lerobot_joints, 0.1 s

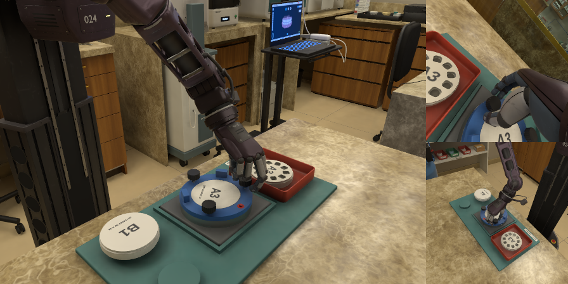R joints 97 23 -142 96 43 -52 124, 544 -144 66, -1 -1 -100, 94 -34 -1, 33, tips 13 17 105, 19 62 106, 5 62 105, -8 34 55, -18 33 50. Torso joints 781. Base. Camera 699 -678 427, -34 82 -45, 92 39 0
{"j1.pos": 96.8, "j2.pos": 23.3, "j3.pos": -142.3, "j4.pos": 96.1, "j5.pos": 43.2, "j6.pos": -51.8, "j7.pos": 123.9, "grip.pos": 40, "thumb_x.pos": 12.5, "thumb_y.pos": 16.9, "thumb_z.pos": 104.6, "index_x.pos": 19.4, "index_y.pos": 61.8, "index_z.pos": 105.7, "middle_x.pos": 4.7, "middle_y.pos": 62.2, "middle_z.pos": 104.8, "ring_x.pos": -8.3, "ring_y.pos": 34.4, "ring_z.pos": 54.7, "little_x.pos": -17.6, "little_y.pos": 32.7, "little_z.pos": 49.7, "t1.pos": 781.2, "forward.pos": 0.0, "left.pos": 0.0, "turn_left.pos": 0.0}

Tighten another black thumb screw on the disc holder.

{"j1.pos": 98.4, "j2.pos": 28.5, "j3.pos": -145.1, "j4.pos": 96.8, "j5.pos": 30.8, "j6.pos": -35.4, "j7.pos": 110.4, "grip.pos": 41, "thumb_x.pos": 12.7, "thumb_y.pos": 16.9, "thumb_z.pos": 104.6, "index_x.pos": 19.3, "index_y.pos": 62.4, "index_z.pos": 105.7, "middle_x.pos": 4.7, "middle_y.pos": 61.8, "middle_z.pos": 104.9, "ring_x.pos": -8.3, "ring_y.pos": 33.4, "ring_z.pos": 55.6, "little_x.pos": -17.3, "little_y.pos": 32.7, "little_z.pos": 49.7, "t1.pos": 781.2, "forward.pos": -0.1, "left.pos": 0.1, "turn_left.pos": 0.0}
